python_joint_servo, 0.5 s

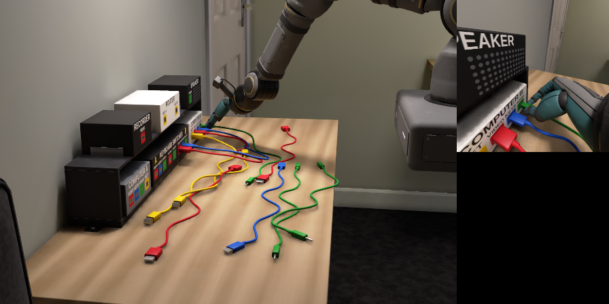R joints 22 70 -10 77 30 -24 45, 598 -332 802, 69 -2 -73, 7 -99 8, 0, tips 11 34 103, 13 50 105, 6 37 53. Torso joints 579. Base. Camera 283 1150 1165, 17 -95 -28, -98 -17 -1
arm.servo_j([0.387, 1.220, -0.178, 1.351, 0.524, -0.420, 0.782])
arm.gripper.move(0.000)
arm.move_thumb(0.011, 0.034, 0.103)
arm.move_index(0.013, 0.050, 0.105)
arm.move_middle(0.006, 0.037, 0.053)
torso.move(0.579)
base.move(0.000, 0.000, 0.000)

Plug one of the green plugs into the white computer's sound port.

arm.servo_j([0.382, 1.242, -0.175, 1.312, 0.528, -0.405, 0.775])
arm.move_thumb(0.018, 0.064, 0.086)
arm.move_index(0.020, 0.017, 0.086)
